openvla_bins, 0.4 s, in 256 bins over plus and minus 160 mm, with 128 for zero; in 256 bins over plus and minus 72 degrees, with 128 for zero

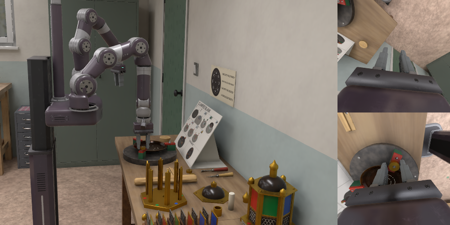R -130 171 1809, -3 97 22, -97 3 -25, 36. L -304 -175 2193, 4 96 28, -66 -19 72, 34. Base. Camera 1470, 3 -98 -22

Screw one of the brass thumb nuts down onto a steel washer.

128 128 128 130 46 110 0 128 128 128 128 128 128 91 128 128 128
